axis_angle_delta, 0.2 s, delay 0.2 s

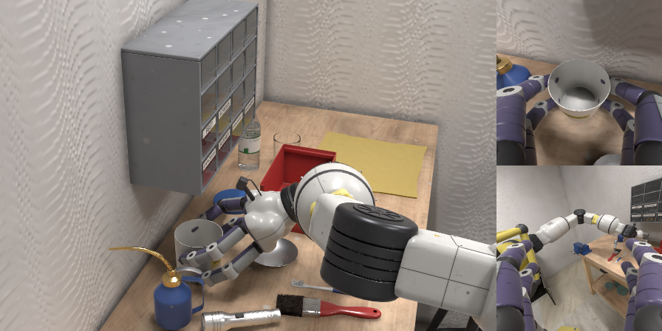R 475 12 396, -22 97 -7, 96 20 -22, 202, tips 29 -117 235, 29 116 235, -29 116 235, -29 -116 235. L 866 787 58, 42 72 -55, 86 -50 0, 91, tips 30 59 234, 29 -58 234, -29 -59 234, -29 59 234. Camera -272 1273 971, 77 -41 -49, -46 -89 2

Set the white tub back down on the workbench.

right position: 0.0 0.0 0.0; index: 0.0 0.0 0.0
left position: 0.0 0.0 0.0; rotation: -0.23 -0.95 0.21 0.1; gripper: 9.9; thumb: 0.0 0.5 0.0; index: 0.0 -0.4 0.0; middle: 0.0 -0.5 0.0; ring: 0.0 0.5 0.0
